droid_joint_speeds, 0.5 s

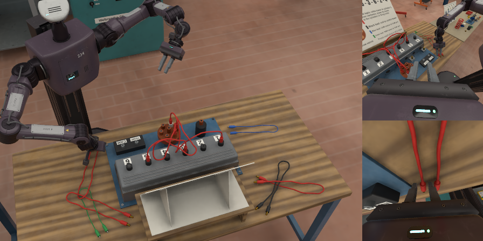R joints 86 46 -107 106 -61 20 21, 372 -100 8, -31 39 -86, -78 -63 0, 29. L joints -10 98 35 106 -62 55 -117, 457 270 363, 22 -79 -57, -96 -27 0, 23. Torso joints 680. Base. Camera 1505 -617 1590, -47 45 -76, 69 73 1

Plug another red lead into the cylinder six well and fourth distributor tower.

[0.00, 0.01, 0.00, -0.01, 0.00, 0.02, -0.01, 1.00, 0.00, 0.00, 0.00, 0.00, 0.00, 0.00, 0.00, 0.80, 0.000, 0.000, 0.000, 0.000]
